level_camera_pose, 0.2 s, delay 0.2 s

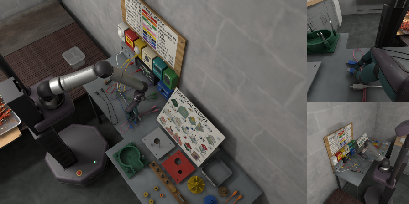R -108 1607 779, 22 79 -58, -94 1 -35, 0, tips 16 38 123, 17 53 123, 6 44 65, -10 41 57, -21 41 52. Base. Camera 1634, 1 87 50, 100 -1 0
R473902445522579442406501465000t500500500i500500500m500500500r500500500l500500500 B500500500

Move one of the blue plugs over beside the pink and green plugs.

R476892451535579450418500443000t500503499i500497499m500501498r500502499l500501499
